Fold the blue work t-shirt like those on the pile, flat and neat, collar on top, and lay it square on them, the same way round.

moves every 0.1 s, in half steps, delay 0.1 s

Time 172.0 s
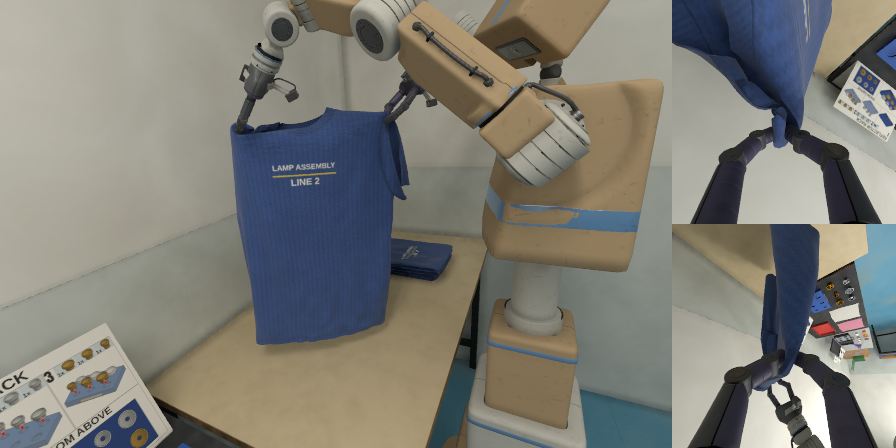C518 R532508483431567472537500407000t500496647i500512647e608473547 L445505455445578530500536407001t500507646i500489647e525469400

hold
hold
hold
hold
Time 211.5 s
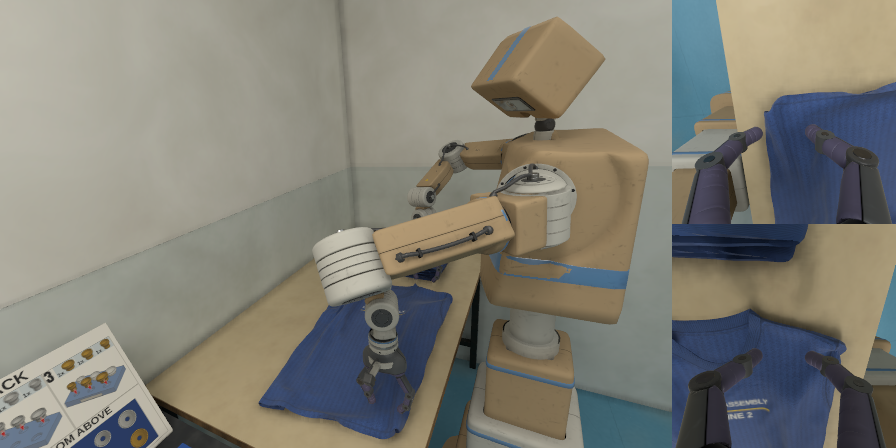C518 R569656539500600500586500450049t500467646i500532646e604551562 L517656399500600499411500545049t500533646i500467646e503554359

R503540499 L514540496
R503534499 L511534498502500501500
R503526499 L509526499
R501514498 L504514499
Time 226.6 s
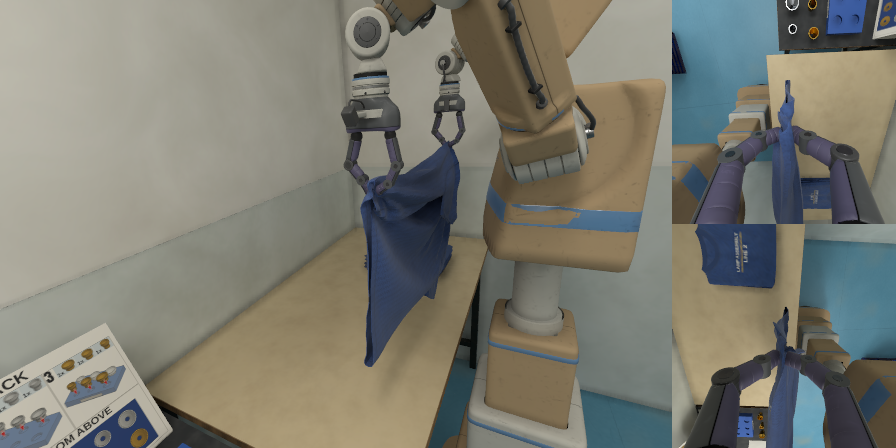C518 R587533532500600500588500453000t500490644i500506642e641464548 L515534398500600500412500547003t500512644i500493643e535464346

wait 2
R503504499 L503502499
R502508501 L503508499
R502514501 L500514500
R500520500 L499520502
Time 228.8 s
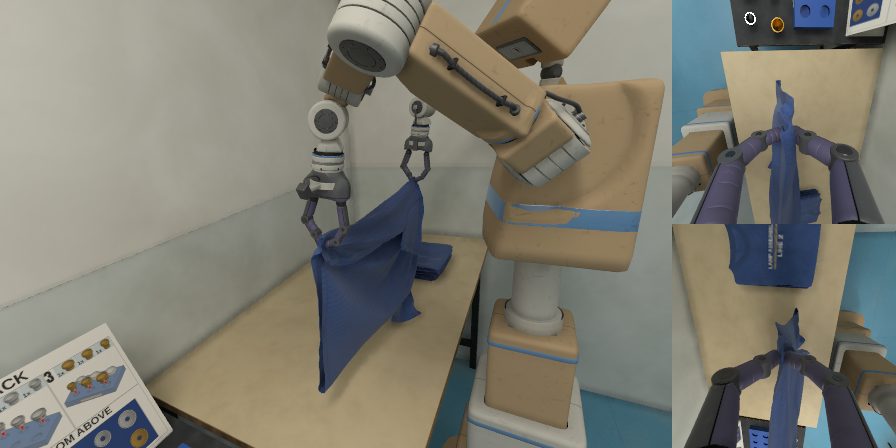C518 R560564546487599507587515453000t500490644i500505642e619479557 L488564413487599507413485547003t500512644i500493643e514480358

R468534521504500508500 L466532520505500510500e473538516
R466532520506500508500 L466532518504500508500
R464530519506500508500 L464530517504500508500
R466532520506500508500 L464532519506500508500e479538518
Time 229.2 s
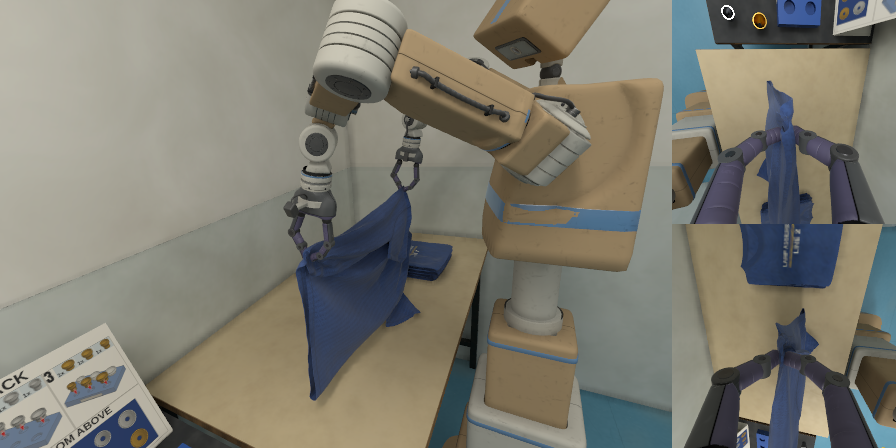C518 R553572550482598509586520454000t500490644i500505642e614483558 L481571417482598510414480546003t500512644i500493643e510485361

R464530519505500510500e477534507 L463530521506500508500e480540516
R464528519505500510500e478542509 L464528519505500510500
R463526521505500510500 L463526521505500510500
R463526521505500510500 L463524521505498510500
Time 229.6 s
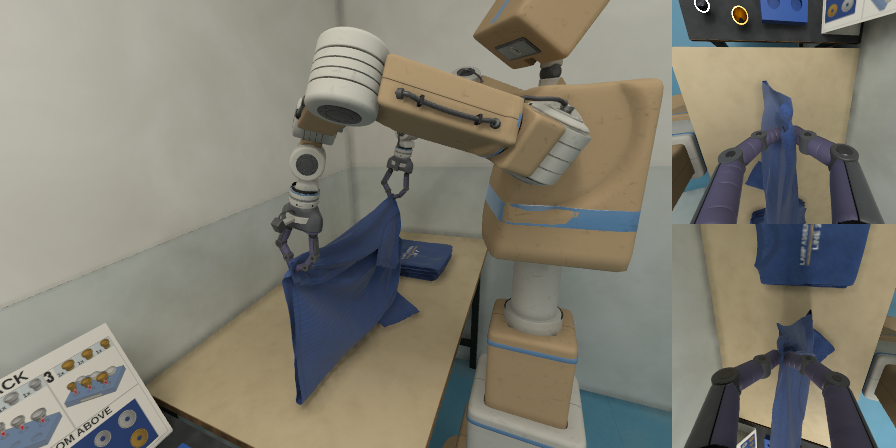C518 R544579555476596513585527454000t500490644i500505642e609490559 L472579421476596513415473546003t500512645i500493643e506492365

R463526521505500510500 L464526519507500511500
R464528519505500510500 L464528519507500511500
R466528518505500510500e480540502 L464528517505500510500e488538517
R466528520505500510500e480542502 L464528517505500510500
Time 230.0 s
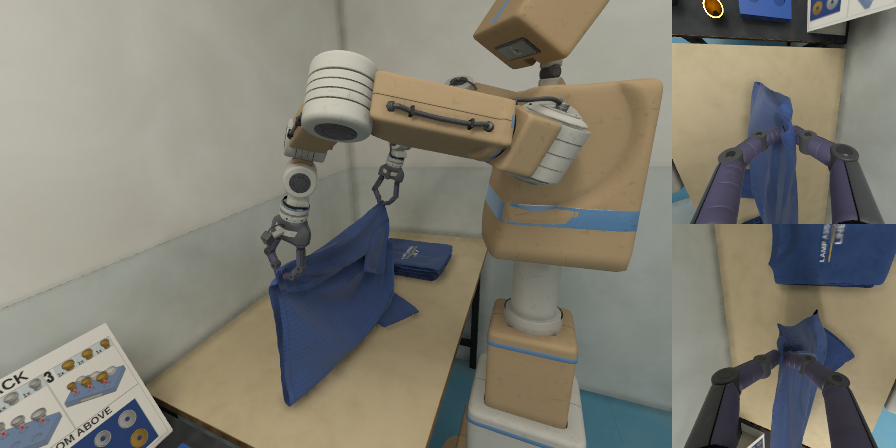C518 R535586560470594516583534455000t500490644i500505642e605496559 L463585426470594516417466544003t500512645i500493643e504497369

R466530520505500510500 L466532520505500510500
R466530518505500510500 L466532520505500510500
R469530517505500510500 L469530517505500510500
R471528516506500508500 L471528516506500508500
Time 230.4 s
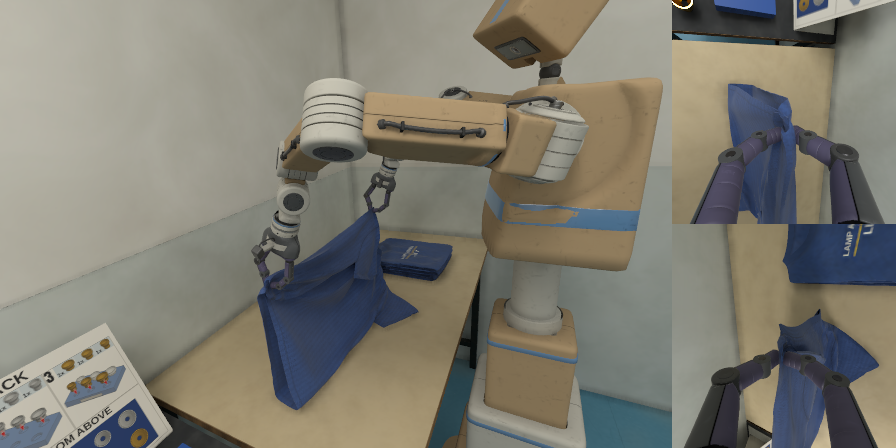C518 R526593565464591519580541457000t500490644i500505642e601504559 L454593431464591519420459543002t500513645i500494643e502505373

R476524513504500508500 L475526512504500508500
R479522512504500508500 L479524512504500508500
R482520511504500508500 L483522511504500506500
R487516508502500505500 L485518507504500506500
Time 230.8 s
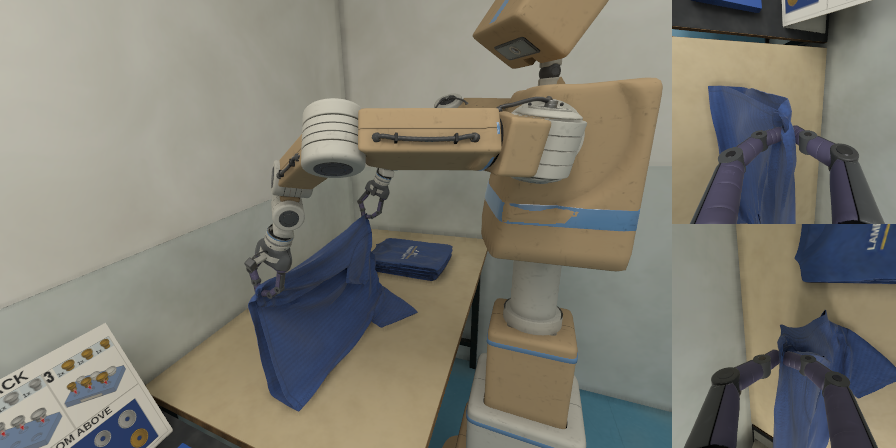C518 R520599568459589522578546458000t500490644i500505642e597510558 L448600434459589522422454542002t500513645i500494643e501511377

R489512507502500505500e489526494 L488514504502500505500
R492508506e492530497 L492510504
R497506503e491518495 L497506503501500503500
R497504501501500503500e490508492 L497502503
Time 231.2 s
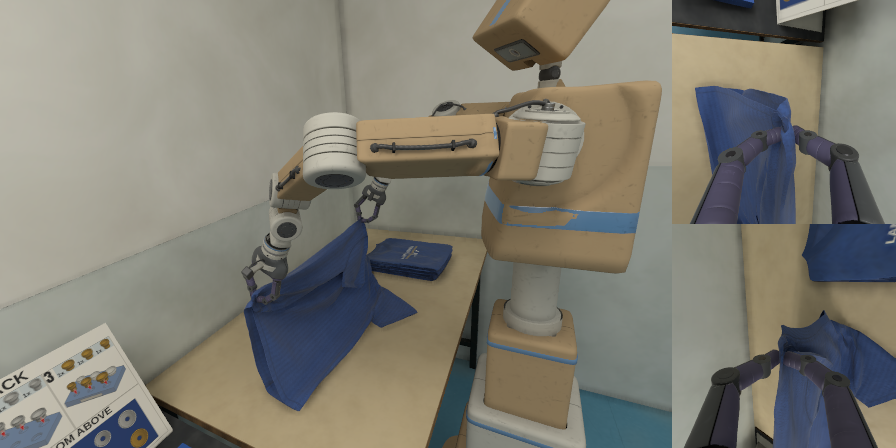C518 R516603570457587523577549459000t500490644i500505642e596515557 L444604436457587524423451541002t500513645i500494643e501515379

Re491510495
hold
hold
hold
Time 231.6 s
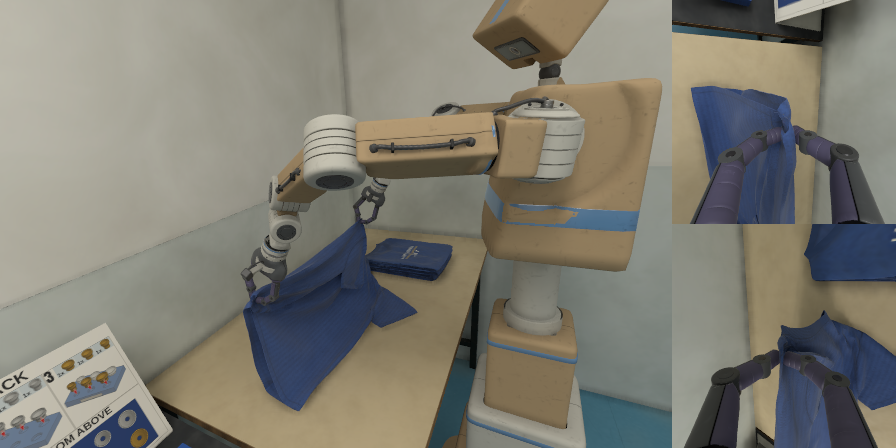C518 R516604570456587524576550459000t500490644i500505642e596516557 L444605437456587524424450541002t500513645i500494643e501515379

hold
hold
R504494499
hold
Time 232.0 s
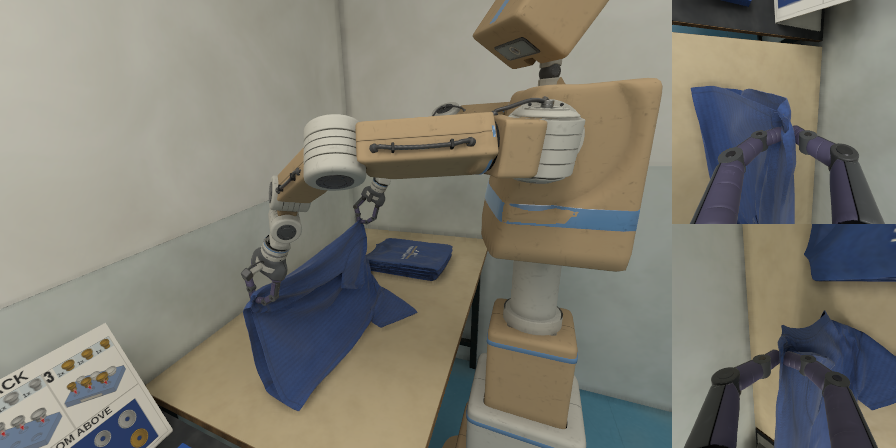C518 R516604570456587524576550459000t500490644i500505642e596516557 L444605437456587524424450541002t500513645i500494643e501515379

hold
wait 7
R504500499 L503500499
R505504498 L500504500
R507508498500502500500 L500510500e500522506
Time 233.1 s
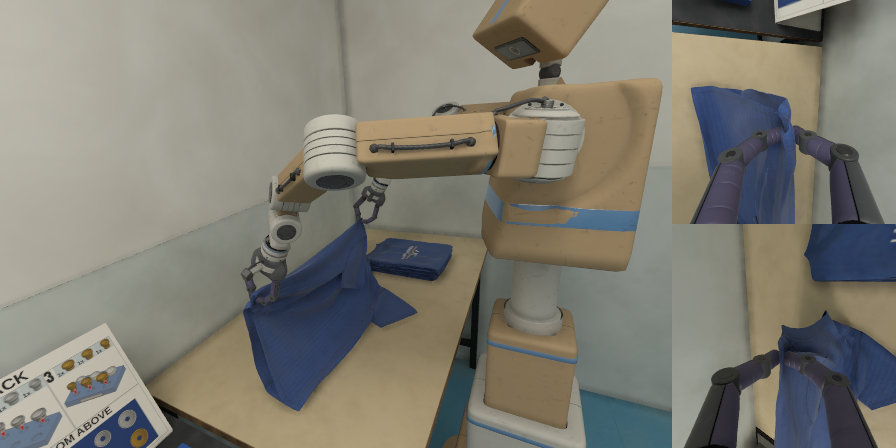C518 R516604570456587524576550459000t500490644i500505642e596516557 L444605437456587524424450541002t500513645i500494643e501516380

R508512496 L500516500499502502500e502528507
R511516493497502501500 L500520500
R516520491497502501500 L500522500499502502500
R523524489497504501500 L505528498499504502500
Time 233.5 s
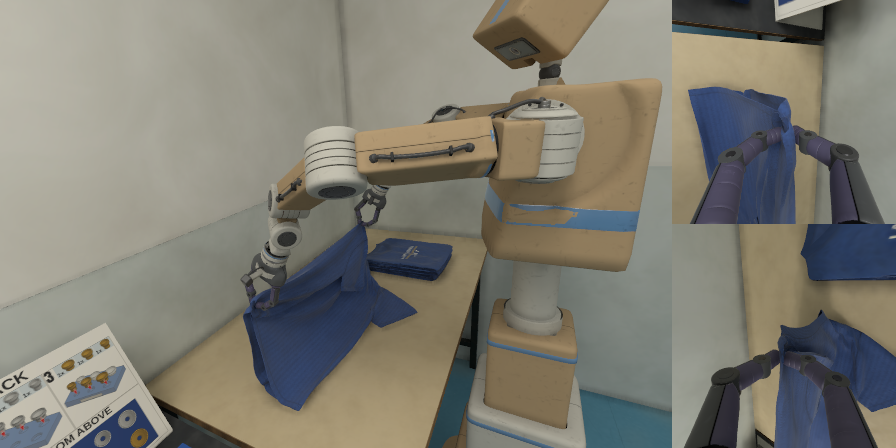C518 R517607570456587523576550458000t500490644i500505642e596518557 L443609437456586524424450542002t500513645i500494643e501519380

R528524486 L508528496499504502500
R534524482499504502500 L513530494497504501500
R539524480497504501500 L517530493497504501500
R540526476497504501500 L522530491499504502500
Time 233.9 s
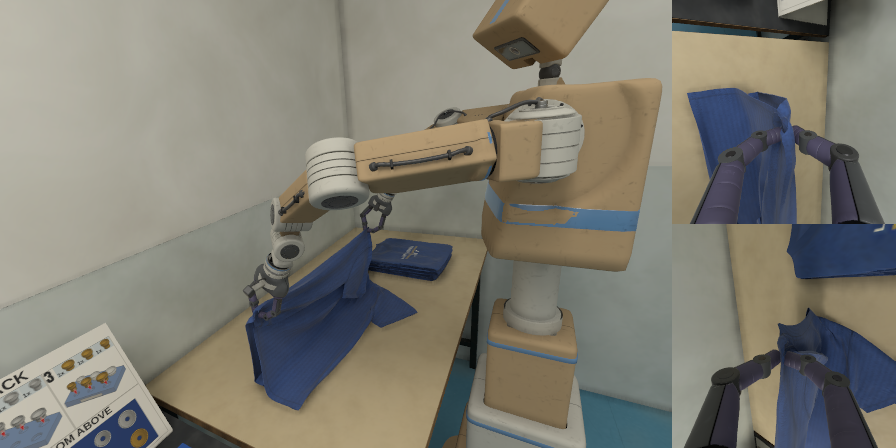C518 R522613567456587524574550455000t500490644i500505642e599521559 L444616437456587524426450545002t500513645i500494643e501524381

R542528476 L524526487499502502500
R541526478499502502500 L526526486499502502500
R541528478499502502500 L531528485499502502500
R539530480499502502500 L531528483499502502500
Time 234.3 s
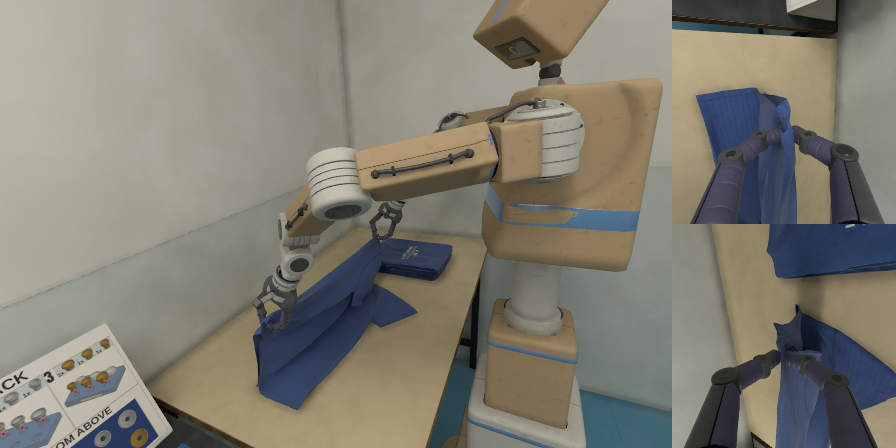C518 R531620562456586524572550453000t500490644i500505642e604524562 L449623434456586524427450547002t500513645i500494643e501527379

R539532478499502502500 L534528482499502502500
R539532478499502502500 L533528484501502503500
R539534480 L532530481e506532483
R536536481499500502500e516534501 L532530481e507532486
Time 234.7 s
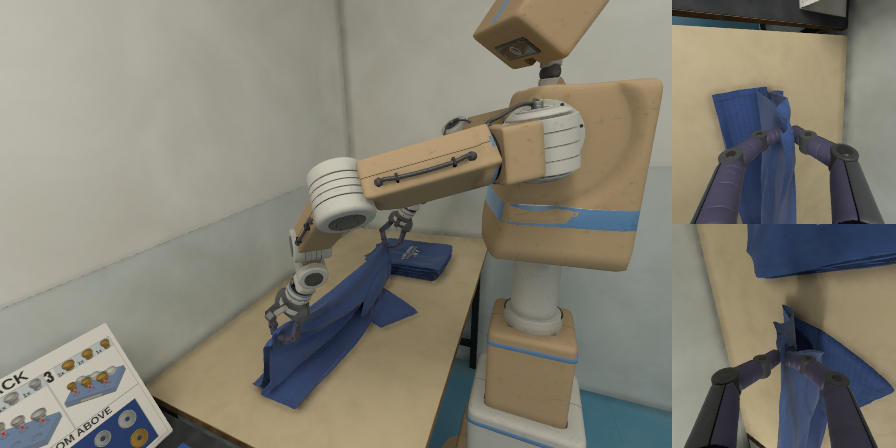C518 R539627557455586524571551451000t500490644i500505642e607529563 L455630431455586525429449548002t500513645i500494643e502531375

R536538481501500503500e517538500 L531532483499502502500e506528489
R536538483 L531534483501502503500e506526494
R534540482 L533536484501500503500
R532536481499500502500e516538495 L533532484501500503500
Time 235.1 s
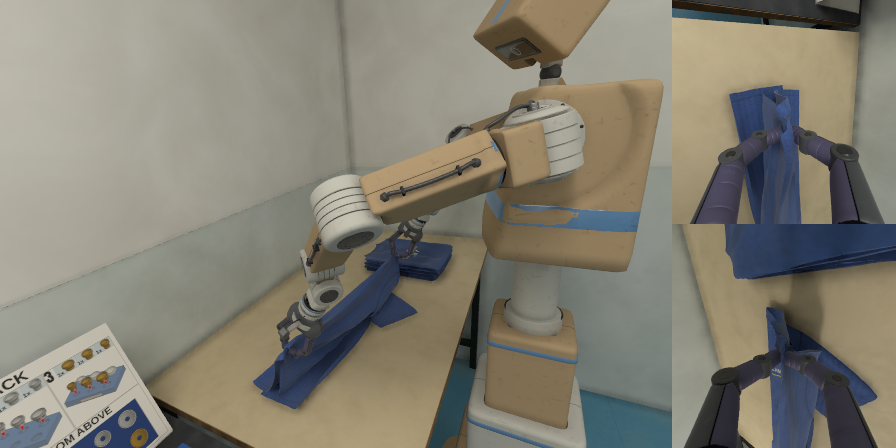C518 R547636553454585525570552451000t500490644i500505642e611536564 L462638427454585525430448548002t500513645i500494643e503537371

R536538481501502503500i500477487e526542498 L536532483e511530487
R539534480e522536497 L536528481501500503500e513534479
R539532480501500504500e523532495 L537526479
R539534478e525534494 L539530478501500503500
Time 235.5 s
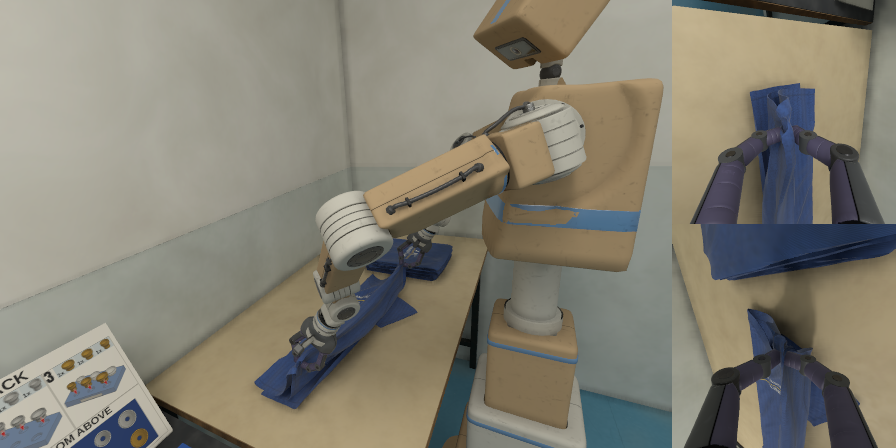C518 R555645549453585525569553451000t500490644i500505642e617546563 L470646423453584525430447548002t500513645i500494643e506544367

R539532480e522532493 L539530480
R536528483501500503500e520530492 L536526483501500503500e513528486
R533526484e522530491 L531524483e517532481
R531524485501500503500e518526491 L529524483
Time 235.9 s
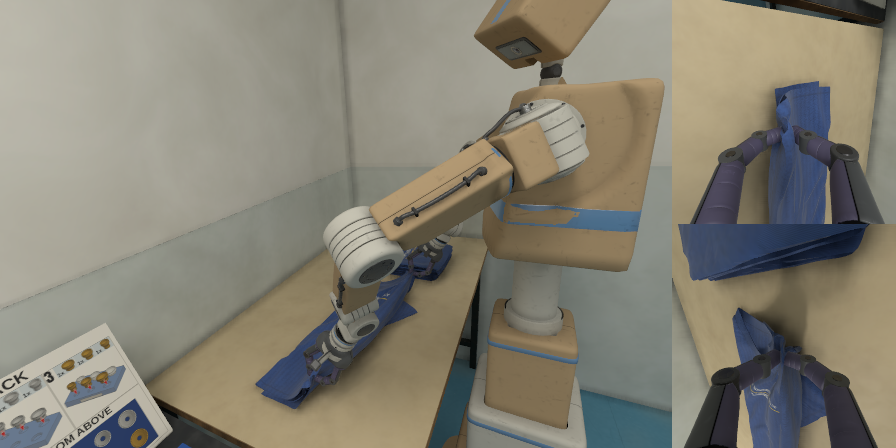C518 R562653545452584526568554451000t500490644i500505642e622553561 L477653419451584526431445548002t500513645i500494643e509550363

R526518486e514522490 L526518486501500503500
R521516488e515520493 L520516490
R516512491e513516494 L517512493
R513508494 L513508494
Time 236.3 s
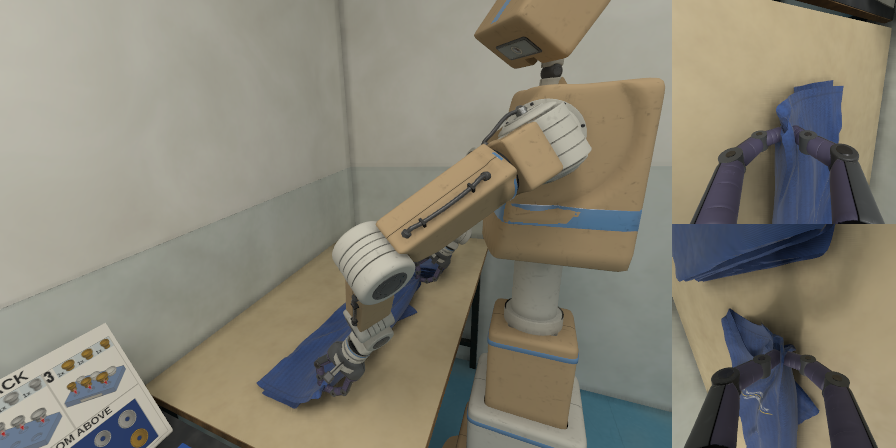C518 R567657542451583526568555452000t500490644i500505642e625557559 L482657417451583526432444547002t500513645i500494643e511553362

R510504497501500503500 L510504495
hold
L503498499
hold
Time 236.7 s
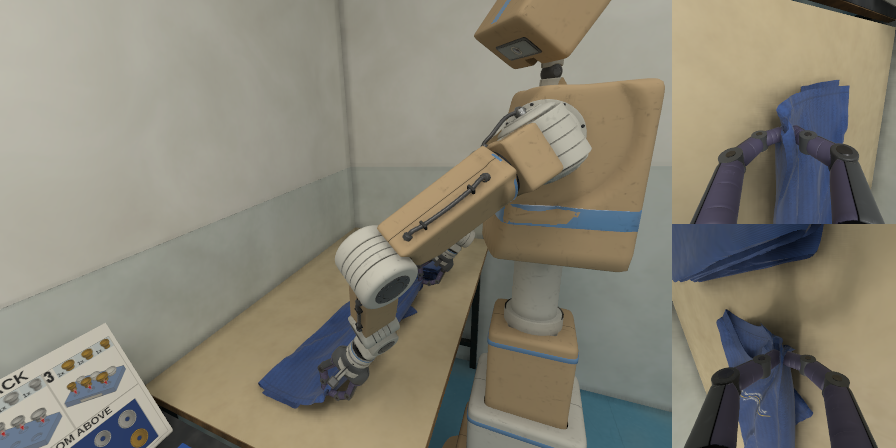C518 R568658541451583527568556452000t500490644i500505642e625558559 L484659416451583526432444547002t500513645i500494643e512554362

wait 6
R504500495 L504500495
R505502491 L505502491502500501500e508508490
R509504486 L509504486e510512484
R510506482 L511506480501500503500e512514485
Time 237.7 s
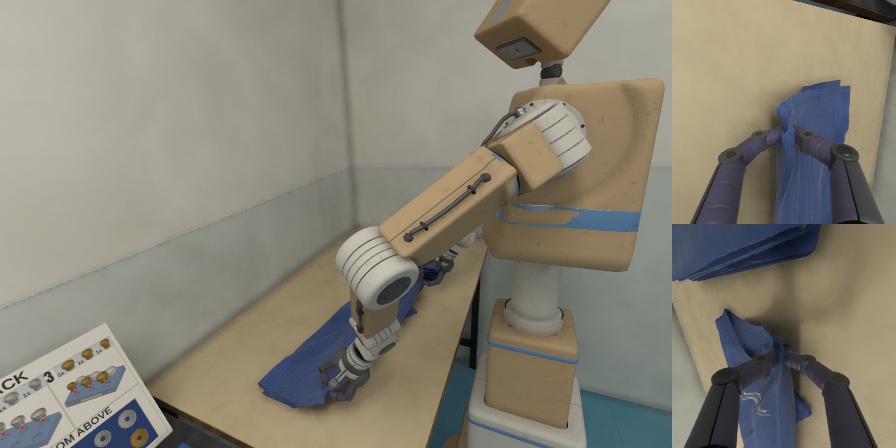C518 R569659540451583527568556452000t500490644i500505642e625559558 L484659415451583527432444547002t500513645i500494643e513555360

R512508479501498503500 L512508479
R513508479e506518487 L514508477
R515510480e511520487 L516508478501500503500
R515510482e509520486 L518510479e513514486
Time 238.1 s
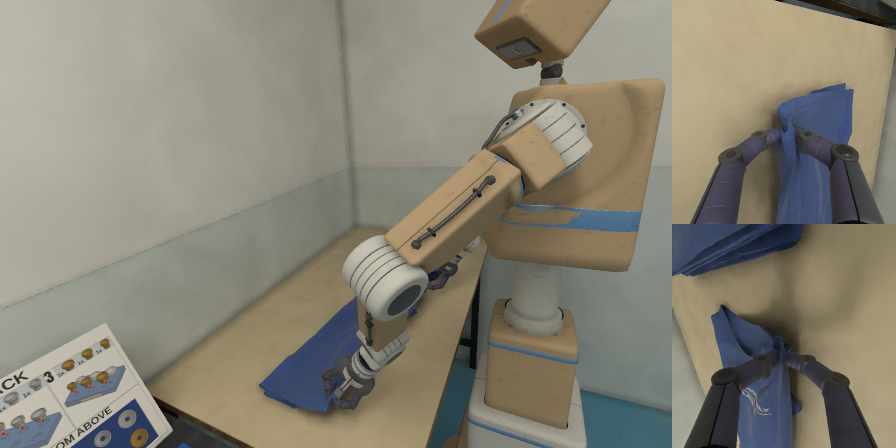C518 R571661536450582527567557453000t500490644i500505642e626562556 L487661411450582527432443547002t500513645i500494643e515556358

R515508480e509520486 L518510479e517516481
R516508478502500501500e509520486 L518510479
R517510481e507518486 L518510479
R516508484e508516488 L515508480
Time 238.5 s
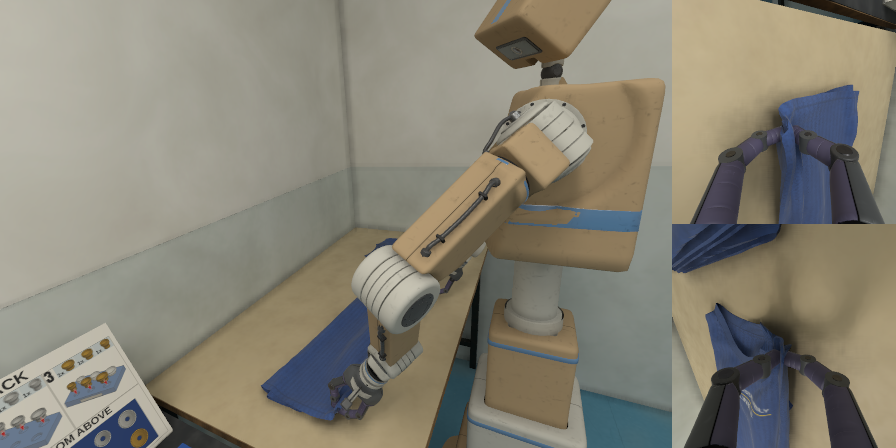C518 R574664532450582527567557453000t500490644i500505642e628566553 L490664407449582527433443547002t500513645i500494643e517559355

R513506487 L513506486
R510504491 L511502493
L506500496
hold
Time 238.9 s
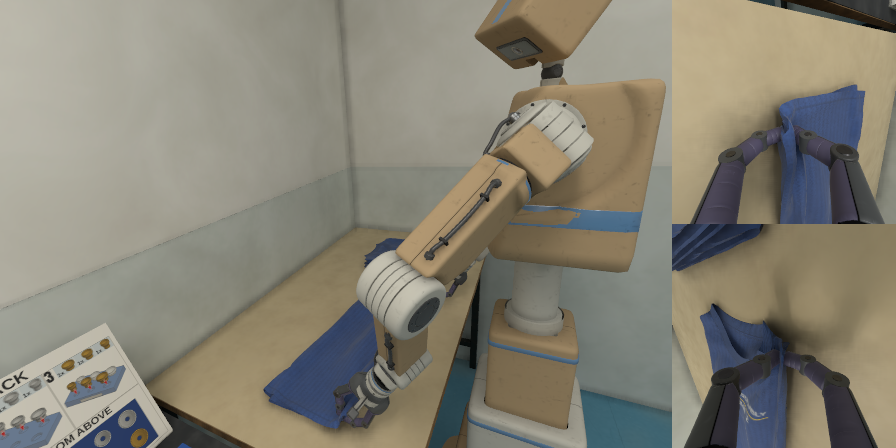C518 R577666529450582527567557453000t500490644i500505642e629568551 L492666404449582527433442546002t500513645i500494643e519560353

hold
hold
hold
hold
hold
R502498501
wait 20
L502496501
R501496498t500512494i500485493 L502494501t500487493i500516491
R503494499t500492500i500508502 L503492499t500506500i500493501
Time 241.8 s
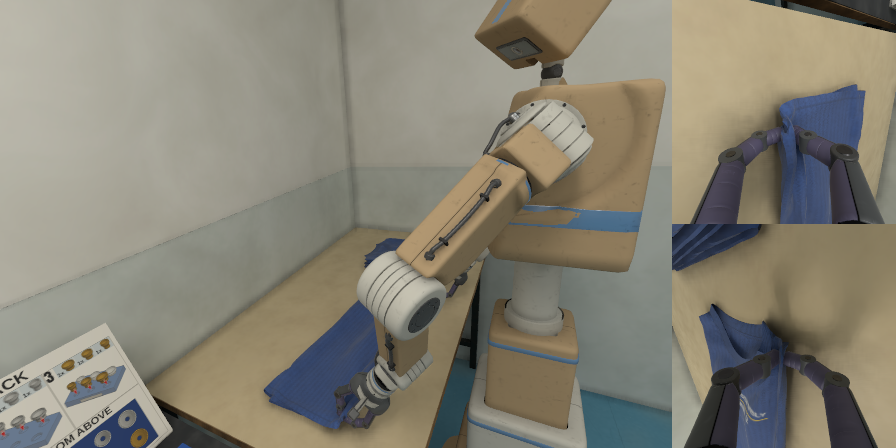C518 R576666529450582527567557453000t500490644i500505642e629568551 L493666404449582527433442547002t500513645i500494643e519560353

R503492499t500475502i500529505 L503492499t500522501i500472503
R504490499t500472501i500534504 L503490499t500526501i500467503
R504488499 L503488499t500522501i500472503
R505488498t500491500i500513500 L505488498t500509500i500487501
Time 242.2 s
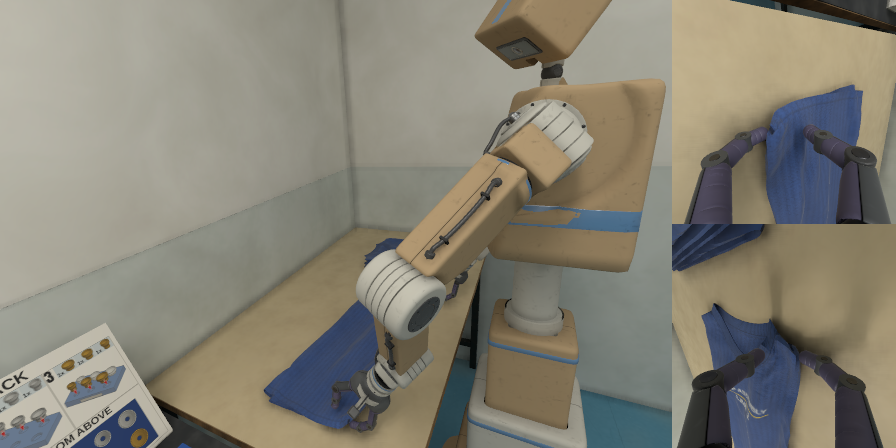C518 R577664529450582527567557453048t500466646i500530647e629568552 L493664403449582527433442547048t500534646i500469646e518559353

R505488498t500498500 L508486496t500502500
R505488498 L508486496t500499500
R507486498498500499500 L507486498499500497500
R508482496 L507484498
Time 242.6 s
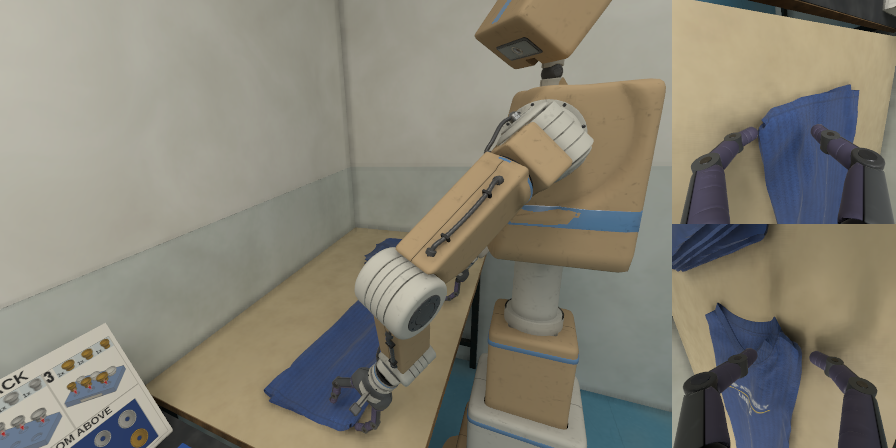C518 R577662529450582527567557453060t500461646i500538646e629567553 L494662403449582527433443547061t500539646i500462647e518558351

R508478494499500497500 L508478496499500497500
R510472495498500495500 L510472495497500497500
R512466496496502494500 L510466495498502495500
R510464495496502494500 L508462494496502494500
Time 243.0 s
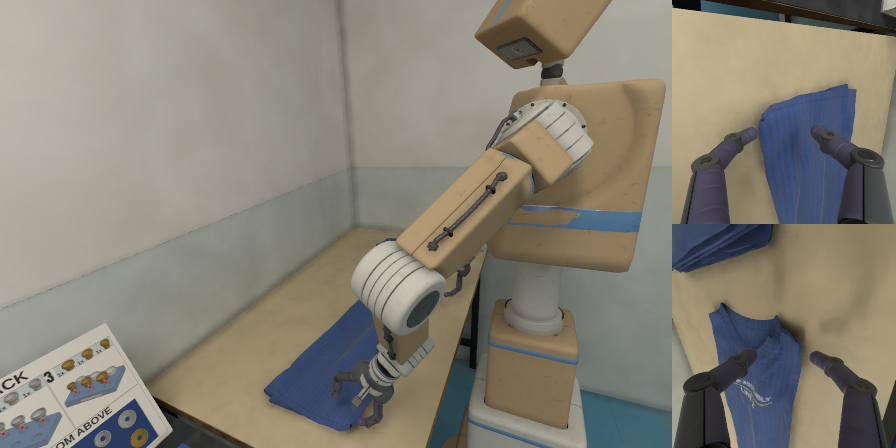C518 R579657528452584526569554452060t500461646i500538646e631564555 L495657402451584526431445548061t500539646i500462647e517554348

R506460496494502494500 L507460498494502492500
R498456499492504493500 L501458504493504489500
R491454501491504490500 L497456508491506489500
R484454503489506488500 L494456513491506489500
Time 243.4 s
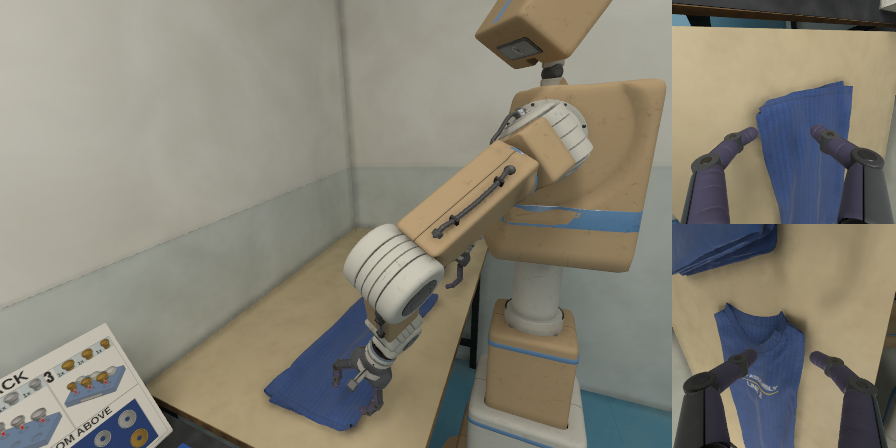C518 R579648527457588522570548447060t500461646i500538646e635559560 L496649402458588523429452552061t500539646i500462647e515547344

R482454504487506487500 L490458518491508489500
R477452507487506487500 L486458523489508488500
R470452507486508485500 L485456526488508485500
R468450506486510485500e424478499 L484452528486508485500
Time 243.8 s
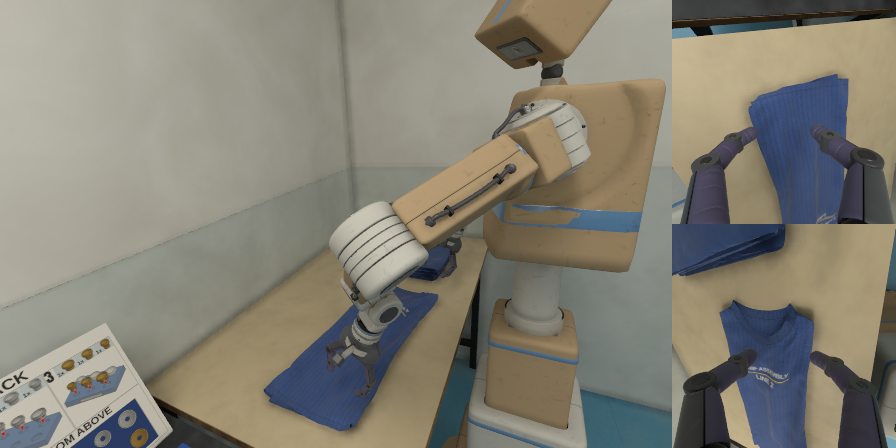C518 R574638528465592515572537441060t500461646i500538646e634557561 L493640406467592519429462559061t500539646i500462647e511541346

R469450504487510483500e421460502 L486454529486508485500
R471450498487510487500e428450505 L492456529487510487500
R472448490489512494500e437444506 L496454530491514490500
R472448482492514499500e442446501 L498456529494516492500
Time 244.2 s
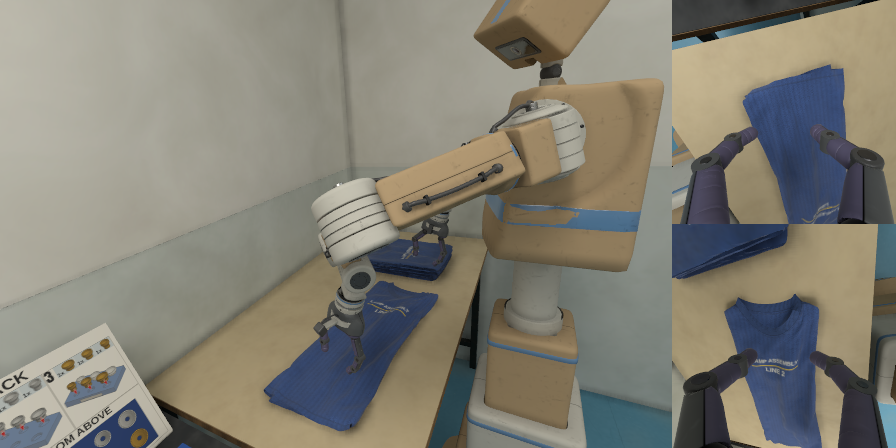C518 R567628528474596508569524432060t500461646i500538646e620549562 L491631412478597513430475567061t500539646i500462647e506534356

R470446477492514499500e444444498 L500456532496516492500
R467446474492514499500e443440493 L502456532496516494500
R464446471491516501500e443436487 L505458535496516494500
R462446464491516501500e445438483 L506458538496516494500
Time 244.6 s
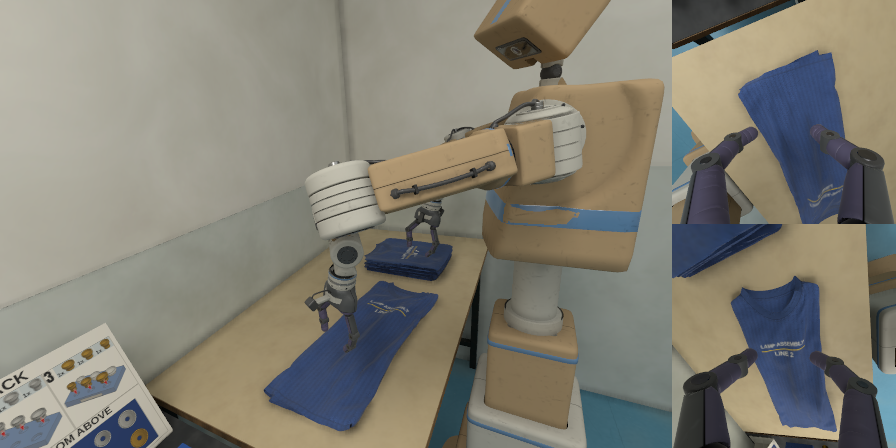C518 R560616523475597505562520424060t500461646i500538646e608537562 L490621419484598512438480576061t500539646i500462647e503529362

R462448462491514501500e448440478 L506458538494516494500
R463452460493514502500e450436474 L506460538494516492500
R464454458493514502500e453440471 L508462539496516492500
R464456456491514501500e459444467 L508462539496516494500
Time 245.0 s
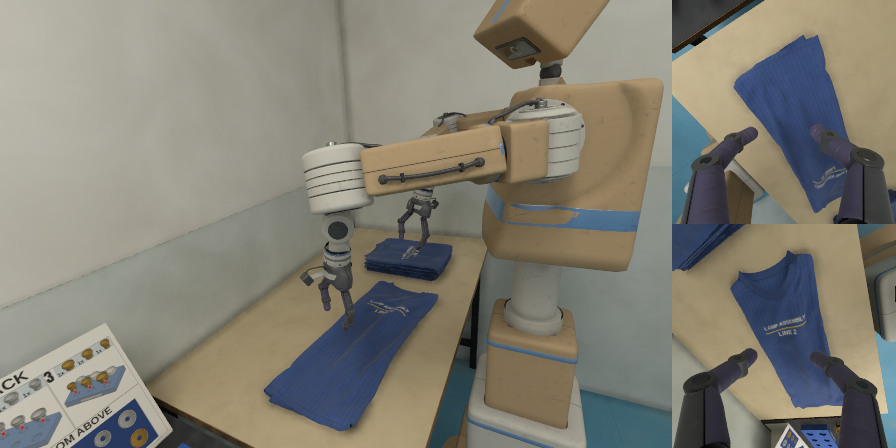C518 R550605514474596502551516415060t500461646i500538646e593520555 L492612429492599510448487584061t500539646i500462647e501522373

R467460455491514501500e465460467 L508464539496516494500
R471466454492514504500e467476466 L507466541496516494500
R471472454492516504500e471480467 L507468541498518495500e504474550
R475476455492516504500e473476463 L506470538498518495500e504466550
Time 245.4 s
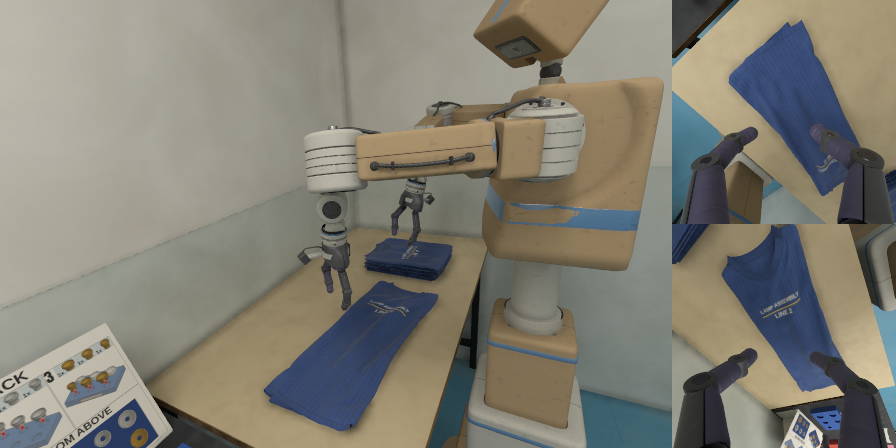C518 R543598505472596500542512410060t500461646i500538646e588514549 L493606437496600508457491590061t500539646i500462647e501518380

R476478454494516506500e474476464 L506468538498518495500e508468551
R476480452493518508500 L506470538498518495500
R476480452493518508500 L506472538497518497500
R475482451493518508500 L507472541497520497500e517474556
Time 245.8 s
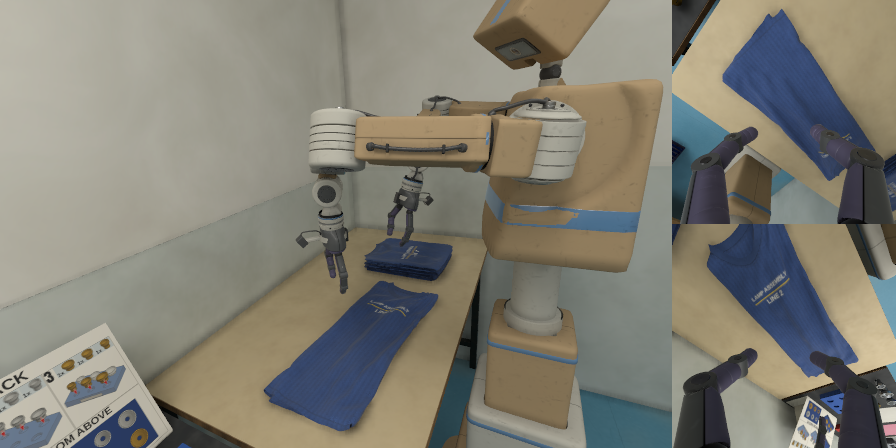C518 R536593493467595499528508404060t500461646i500538646e580509539 L493599446502600506472495596061t500539646i500462647e503511393

R476484452494518506500 L507474541499520496500e519474555
R475484449496518507500e476478447 L505474540499518496500e520480553
R475484449495518509500e477476443 L508476539499518497500
R477486450495518509500 L507478534499518497500
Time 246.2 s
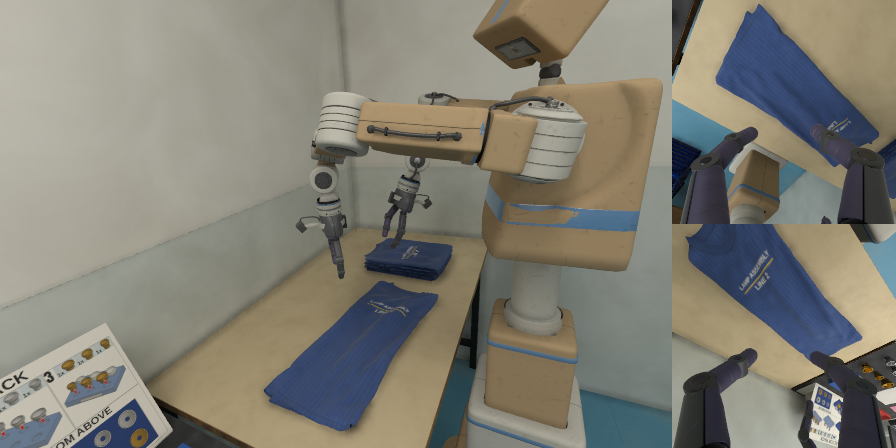C518 R531591484463593500515506401060t500461646i500538646e576506530 L494595454505600504484497599061t500539646i500462647e506506401

R480490455494516506500 L507480534497516497500
R482492460494514504500 L508482532499514497500
R483494463496512505500 L507484530499512497500
R486494466496510505500 L507486523499510497500
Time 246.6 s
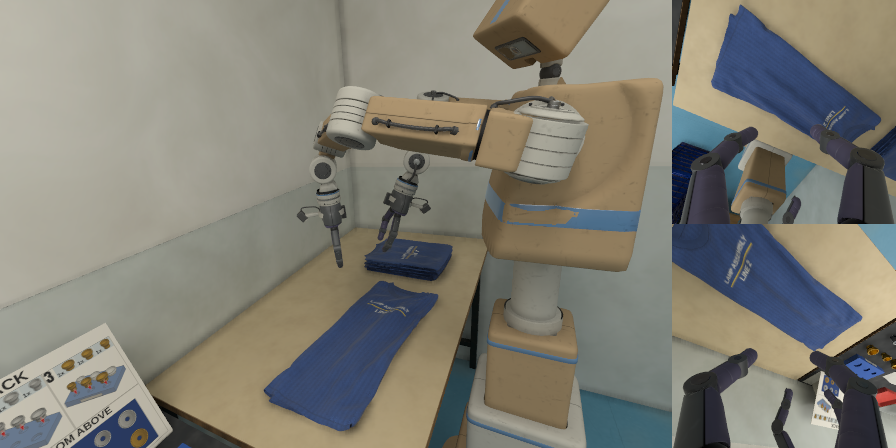C518 R526589474460591501503502400060t500461646i500538646e572506520 L495591462508600502496498600061t500539646i500462647e511504412

R489494471496510505500 L506490519498510499500
R491496476499508504500 L505492516498508499500
R492498480499506504500 L506492515500506500500
R494498485 L505492510500506500500
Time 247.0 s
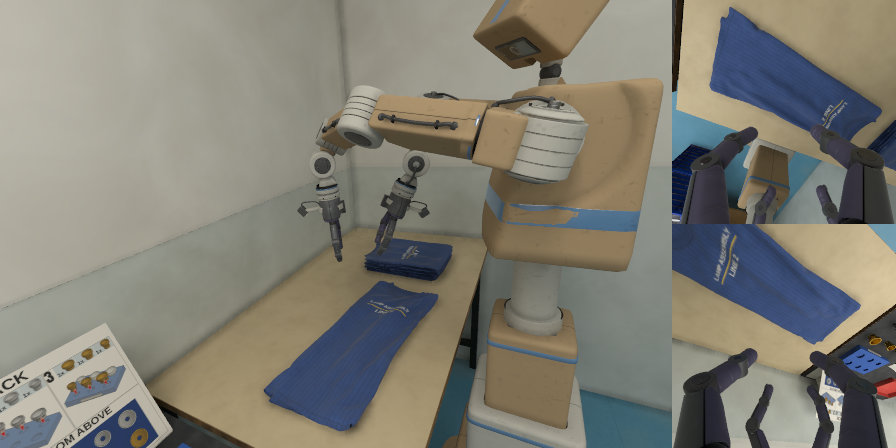C518 R522589468457590502495501400060t500461646i500538646e570507512 L495589467510600500503499600061t500539646i500462647e517505421

R497496490499502502500 L505494504
R500496494499502502500 L506496502500502500500
hold
hold
